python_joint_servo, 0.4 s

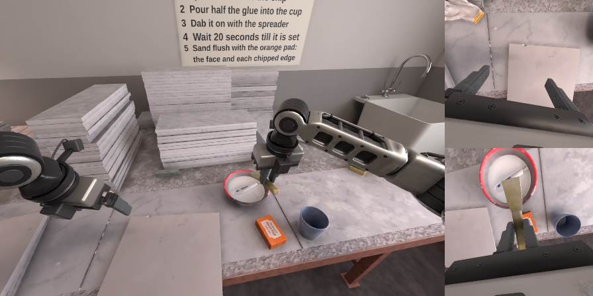R joints 67 46 -61 108 71 -99 54, 460 -197 991, 17 3 -99, 3 -100 -2, 18. L joints 52 58 -46 126 66 -94 41, 421 225 1000, 33 -9 -94, -26 -97 0, 110. Torso joints 444. Base. Head -9 34. Camera 128 -14 1336, 82 -13 -56, -16 -99 0
right.servo_j([1.173, 0.804, -1.068, 1.892, 1.241, -1.732, 0.936])
right.gripper.move(0.018)
left.servo_j([0.911, 1.010, -0.806, 2.196, 1.156, -1.646, 0.716])
left.gripper.move(0.110)
torso.move(0.444)
base.move(0.000, 0.000, 0.000)
head.move(-0.156, 0.589)

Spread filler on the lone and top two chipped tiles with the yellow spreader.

right.servo_j([1.127, 1.032, -1.034, 2.110, 1.279, -1.615, 0.721])
right.gripper.move(0.000)
left.servo_j([0.910, 1.010, -0.807, 2.194, 1.154, -1.644, 0.715])
